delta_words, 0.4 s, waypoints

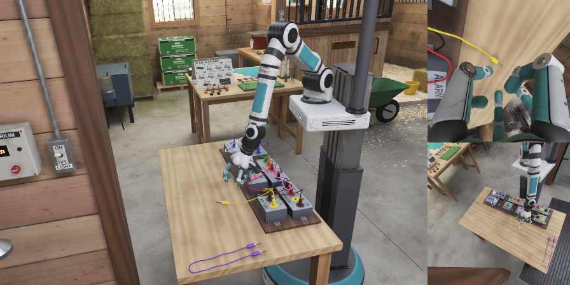R 48 769 1241, -40 92 -2, -88 -37 31, 45, tips 0 -30 147, 26 -8 109, 18 25 147, -18 24 147, -26 -8 108. Base. Camera 891, -2 42 91, 100 5 0

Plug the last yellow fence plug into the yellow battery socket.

R left 18 down 61 away 1 tipaway 9 cw 4 open 1t500500499i500500500m500500500r500500500l500500500 B500500500
